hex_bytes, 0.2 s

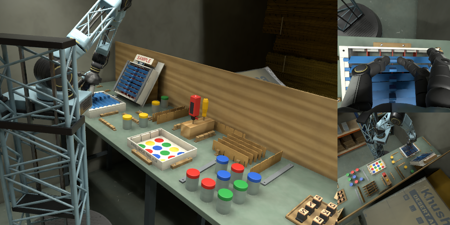R -493 593 1671, -34 92 -18, -63 -8 77, 17, tips 0 -22 175, 30 95 177, 0 18 178, -30 95 176. Base. Camera 672, 2 37 93, 100 -6 0

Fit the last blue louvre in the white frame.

800800800800800800FCC8007EB80B80080080080082280A800800800800800800
